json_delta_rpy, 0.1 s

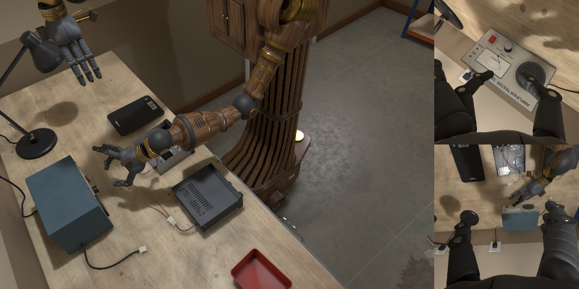R 689 20 636, 0 0 -100, 0 100 0, 126, tips 0 -75 145, 23 74 147, 0 74 147, -23 74 147. L 765 129 282, 71 -41 -57, 4 84 -54, 44, tips 0 31 145, 23 -103 128, 0 -31 146, -23 -103 128. Camera 795 880 1147, -34 -55 -76, -80 59 -8

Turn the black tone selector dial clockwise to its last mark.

{"left": {"position": {"x": -0.2, "y": -3.2, "z": 0.7}, "rotation": {"roll": 0.0, "pitch": 0.3, "yaw": -0.5}}}
